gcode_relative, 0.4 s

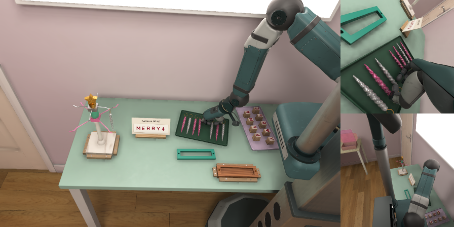R 295 354 13, 23 -23 -94, 12 97 -21, 6, tips 18 32 107, 18 62 108, 6 43 74. Base. Camera -490 537 872, 69 2 -72, 9 -99 6

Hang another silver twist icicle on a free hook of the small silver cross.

G91 G1 X0.5 Y0.0 Z-5.9 A0.0 B0.0 C0.0 S5.8
